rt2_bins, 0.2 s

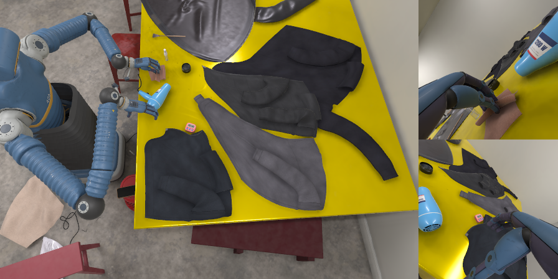R 619 -131 962, 0 0 -100, 100 0 0, 116, tips 15 -27 139, 23 111 142, 6 111 142, -11 111 137. L 660 270 778, 57 5 -82, -82 -6 -57, 2, tips 15 -34 144, 23 -51 142, 6 -51 142, -10 -50 137. Camera 923 -855 2292, 2 39 -92, 100 -7 0

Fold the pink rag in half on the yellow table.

0 128 128 128 128 128 128 0 128 128 128 128 128 128 128 128 128 128 128 128 128 128 129 128 128 128 228 128 133 128 128 124 128 128 124 128 128 125 128
